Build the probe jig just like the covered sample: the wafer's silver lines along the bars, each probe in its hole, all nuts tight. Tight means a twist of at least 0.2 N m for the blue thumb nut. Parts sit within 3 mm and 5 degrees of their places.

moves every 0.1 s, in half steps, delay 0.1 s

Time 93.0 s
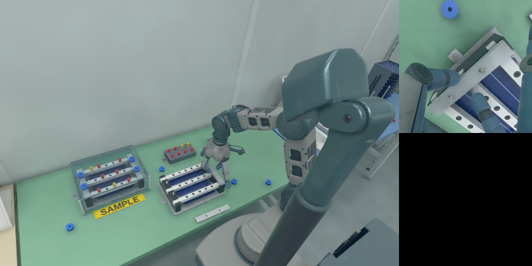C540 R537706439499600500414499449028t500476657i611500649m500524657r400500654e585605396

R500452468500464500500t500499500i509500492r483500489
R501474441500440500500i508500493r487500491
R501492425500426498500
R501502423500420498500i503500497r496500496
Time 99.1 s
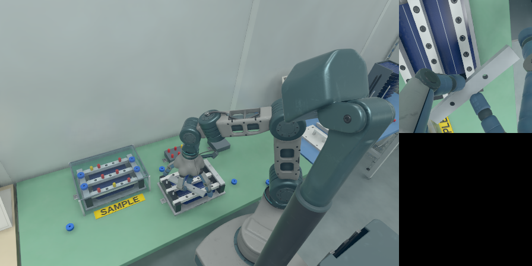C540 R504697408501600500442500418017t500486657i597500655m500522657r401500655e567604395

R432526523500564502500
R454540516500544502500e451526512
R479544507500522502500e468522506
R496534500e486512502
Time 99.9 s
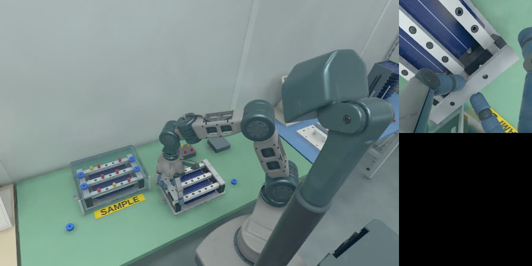C540 R491706412500600500414500449017t500486657i597500655m500522657r403500656e555610399

R502504502502500498500
R504508503
R504514501502500498500
R502516500
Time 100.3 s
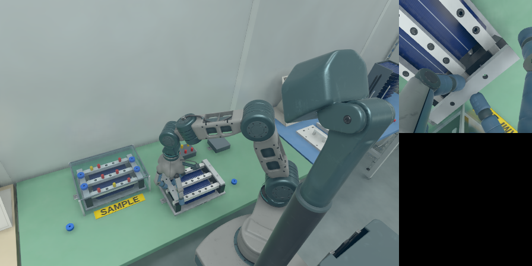C540 R492707413501600501414502449017t500486657i597500655m500522657r403500656e554610399

R500518500
R500516500
R500510500
hold
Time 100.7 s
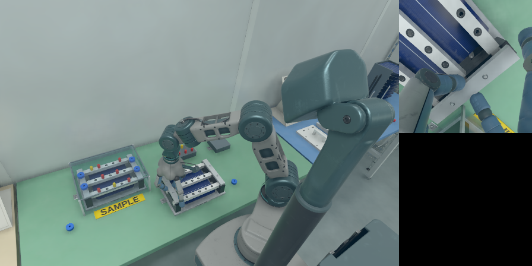C540 R492711413502600501414502449017t500486657i597500655m500522657r403500656e553611399

R500500500
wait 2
R500502500
R500504500
R500504500
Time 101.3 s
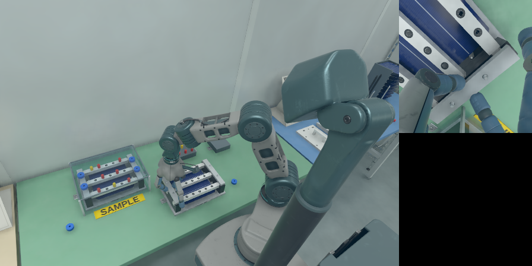C540 R492711413502600501414502449017t500486657i597500655m500522657r403500656e553611399

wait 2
Rt500505497m500491496
Rt500502499m500497499
Rt500499500m500501500
Rt500497500m500503500
Rt500495500m500505500
R500498500
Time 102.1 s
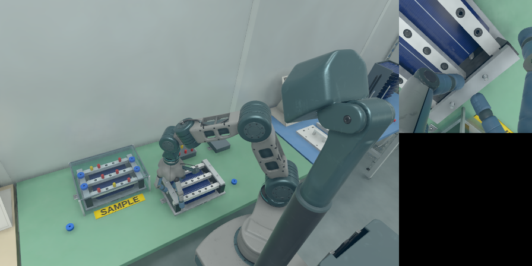C540 R492712413502600501414502449021t500484657i597500655m500524657r403500656e552611399

R500486500t500493500i509500496m500501500r491500496
R500474504500498500500i517500490m500497500r485500492
R500466516500492500500i518500489m500497500r485500491
R498468531500488500500i516500489r486500490
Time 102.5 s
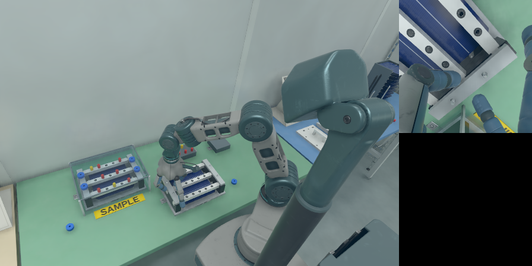C540 R492709413502600501414502448030t500477657i605500652m500527657r396500653e554610399

R498484532500488500500i512500491r487500490
R499500524500490500500r490500492
R499504512t500499500i505500496r493500494
R499502504500498500500
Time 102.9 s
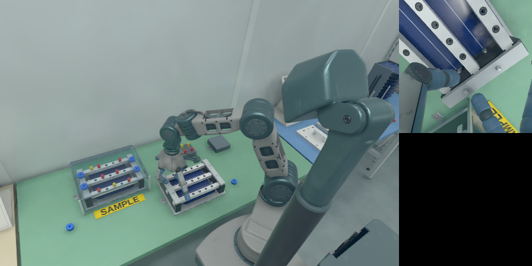C540 R492705418501600501419502441029t500476657i621500640m500525657r380500641e554610401

hold
hold
Rt500499501m500501501
Rt500490504i496500504m500510504r504500504
Rt500470507i486500511m500532507r513500511
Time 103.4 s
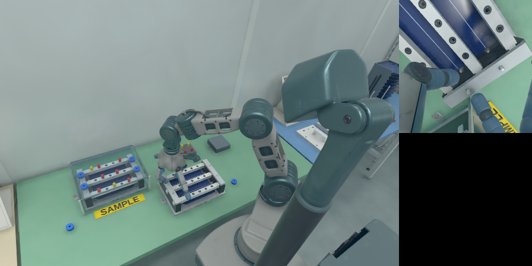C540 R492705419501600501419502441031t500475657i624500638m500525657r376500638e554610401

Rt500450504i476500516m500550503r524500516
Rt500449498i474500516m500557497r526500516
Rt500462494i481500510m500542494r519500510
Rt500479494m500524494
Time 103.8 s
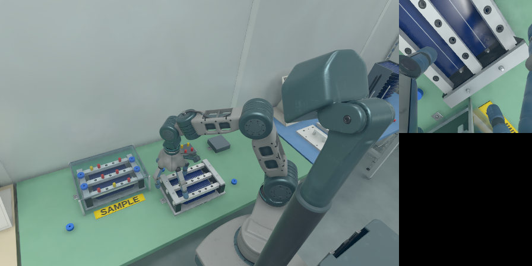C540 R492705419501600501419502441124t500427663i604500653m500570663r396500653e554610401

Rt500491497
hold
R500498500t500505499i494500500m500495499r507500500
R500482504500498500500t500512500i488500500m500488500r513500500
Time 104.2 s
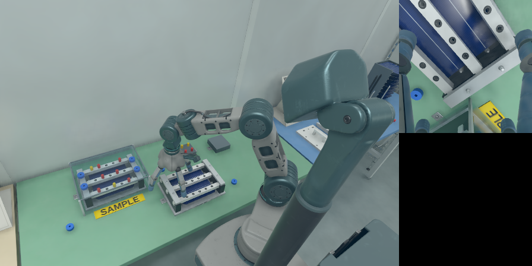C540 R492705419501600501419502441160t500407658i594500657m500593658r406500657e554610401

R499464510500496500500t500512500i489500500m500488500r512500500
R499462526500490500500t500512500i489500500m500489500r511500500
R497474541500482500500t500511500i489500500m500489500r511500500
R496488551498478500500t500511500i489500500m500489500r511500500
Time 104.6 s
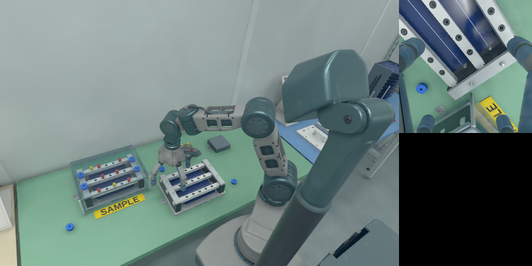C540 R492700422501600501422502438141t500421658i581500658m500580658r419500658e555609401

R496498553498478500500t500511500i490500500m500489500r511500500
R497502555500478500500t500511500i489500500m500489500r511500500
R497502555500478500500t500511500i489500500m500489500r511500500
R497504555500478500500t500511500i489500500m500489500r511500500
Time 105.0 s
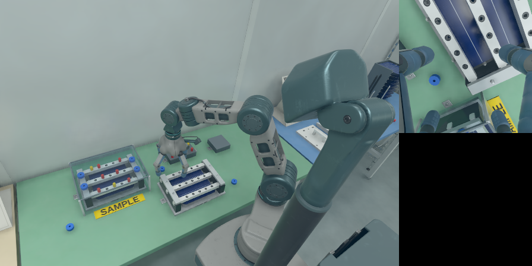C540 R491698433501600500433501426114t500435658i569500658m500568658r432500658e553610406

R497504555500476502500t500512500i489500500m500489500r511500500
R497504555500476502500t500512500i489500500m500489500r511500500e491522525
R497502555502478500500t500512500i488500500m500488500r512500500e487522524
R497502555502478500500t500512500i488500500m500488500r512500500
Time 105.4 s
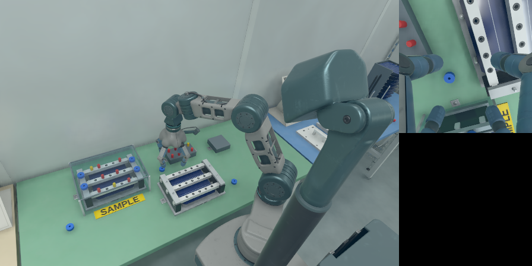C540 R490699446501600500448500414083t500451658i554500658m500553658r447500658e550615413

R495504555500478502500t500513500i487500500m500487500r513500500
R497504555500478502500t500513500i487500500m500487500r513500500
R499506555500478500500t500513500i487500500m500487500r513500500
R496514551500478500500t500513500i486500500m500487500r513500500
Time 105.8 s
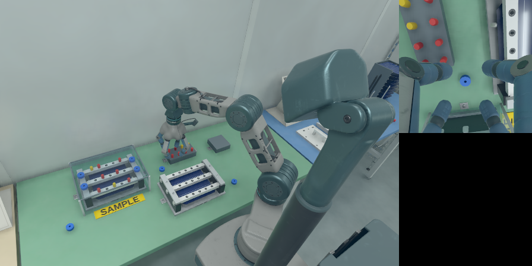C540 R490700457500600500463500407052t500467658i539500658m500538658r462500658e547618419

R496524545500482502500t500511499i486500499m500487499r513500499
R498536531502488502500t500506499i486500499m500487499r513500499
R498546516502492500500t500504499i495500498m500495498r505500498
R499550506t500510496i488500494m500488494r512500494
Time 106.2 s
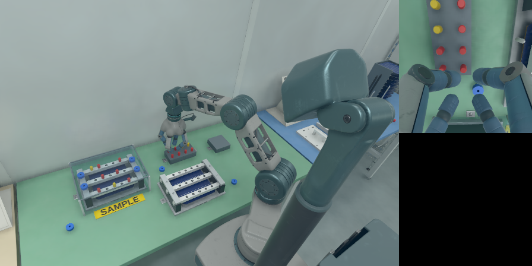C540 R489705465500600500474500404027t500479657i525500658m500525657r475500657e545621423

R500544502t500501499i497500499m500498499r502500499
R502524500t500506497i488500495m500488495r512500495
Rt500509495i481500491m500482491r518500491
R500500500t500514492i477500487m500477487r523500487
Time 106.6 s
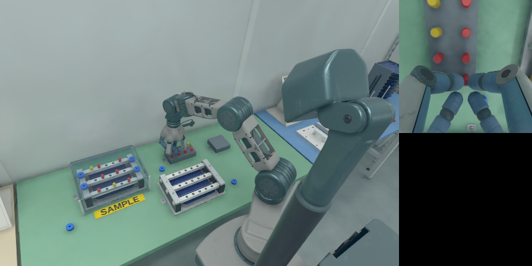C540 R489713466500600500475500403010t500485654i514500653m500514653r485500653e543624425

Rt500495503i506500504m500507504r493500504
Rm500507504r492500505
R500506500t500493503m500507504r492500504
R500518500t500501500i499500500m500499500r501500500
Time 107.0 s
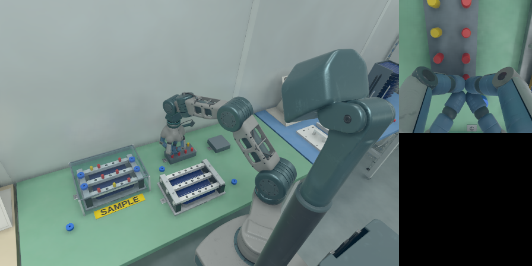C540 R489713466500600500475500403011t500485655i513500654m500514654r486500654e543624425

R500528500t500500501i500500501m500501501r499500501
R502528500t500505498i493500497m500494497r506500497
R502520500500500502500t500497502i505500503m500504503r496500503
R500510500i506500502
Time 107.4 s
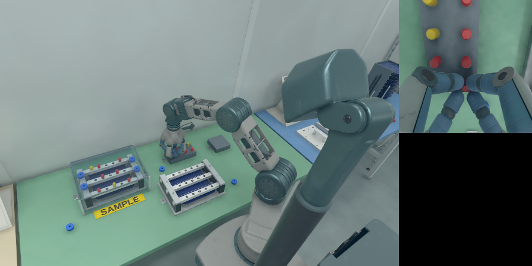C540 R489718466500600500475500403012t500484656i514500655m500515655r484500655e542626425

Ri507500503m500506503r495500503
Ri503500501m500503501
Rt500499500m500501500r499500500
Rt500505500i495500500m500495500r505500500
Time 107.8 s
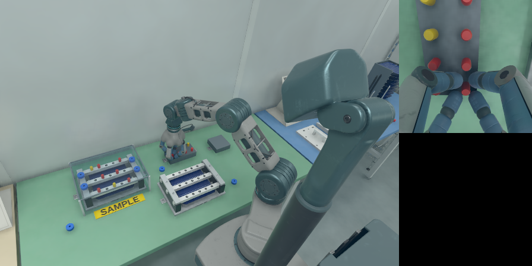C540 R489719466500600500475500403020t500481658i520500658m500520658r480500658e542626426

hold
Rt500505500i495500500m500495500r505500500
Rt500506500i495500500m500495500r505500500
Rt500506500i495500500m500497500r505500500
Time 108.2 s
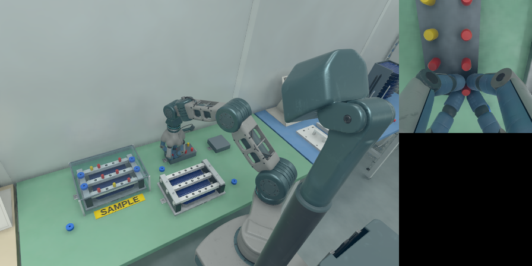C540 R489719466500600500475500403010t500486658i515500658m500516658r485500658e542626426

Rt500502499i498500499m500497499r502500499
Rt500504497i493500496m500492496r507500496
Rt500505496i492500495m500490495r508500495
R500498500m500491495
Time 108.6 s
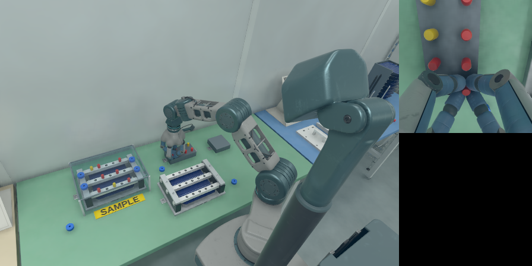C540 R489719466500600500475500403008t500488658i513500658m500514658r487500658e542626426

R500482502
R500464500
R502450498
R505444489
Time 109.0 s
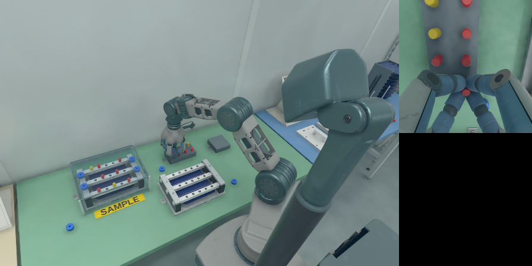C540 R489714466499600500475500403008t500488657i513500657m500514658r487500657e543624425

R512444466e527474472
R520448437
R531456411
R536464401
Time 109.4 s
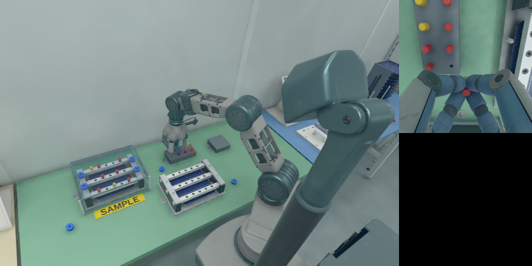C540 R493702454499600501475500403008t500488657i513500657m500514658r487500657e551616416

R536480399
R533494409
R521514441
R509528473
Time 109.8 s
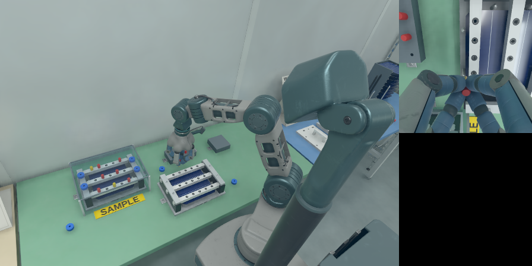C540 R499700436499600501475501403008t500488657i513500657m500514658r487500657e560609406

R503526492
hold
hold
hold
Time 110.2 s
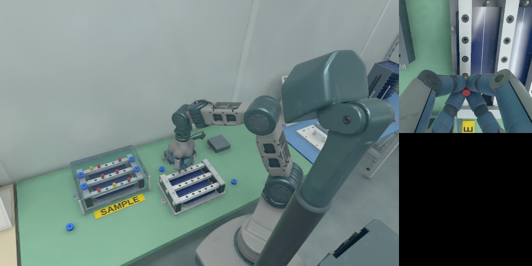C540 R500704435499600500475500403008t500488657i513500657m500514658r487500657e560610406

hold
R498504502498500500500
R499512504
R499524504498500500500
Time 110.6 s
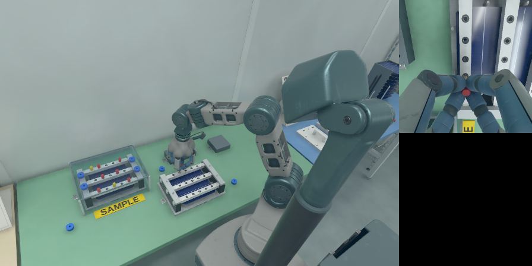C540 R500705436499600499475499403008t500488657i513500657m500514658r487500657e559610407

R500530500
R500530500
R500524500
R500514500
